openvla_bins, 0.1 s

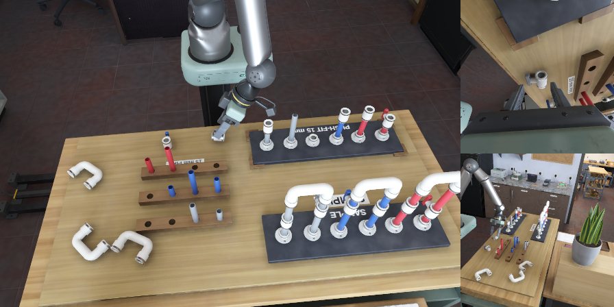R -30 -78 1002, -48 57 67, -14 70 -70, 54. Base. Camera 803, -4 -60 -80

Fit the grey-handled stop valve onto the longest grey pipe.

128 130 131 128 128 128 125 128 128 128
